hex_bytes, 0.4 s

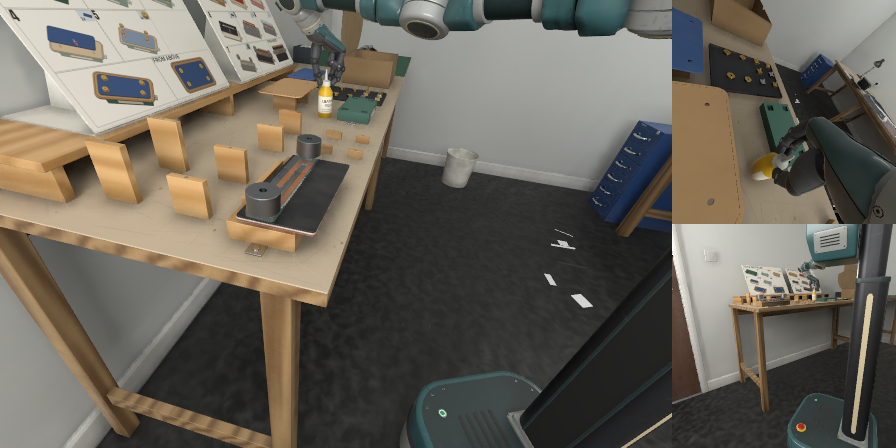R -15 175 948, 1 100 1, 83 -1 56, 20, tips 14 29 124, 23 64 125, 6 65 125, -10 43 56, -22 42 51. Base. Camera 1075, 5 57 82, 100 -8 0

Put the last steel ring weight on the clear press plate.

8008008008008008008CD80A76480180088D80180087F8018047DE8358057EC841800800800
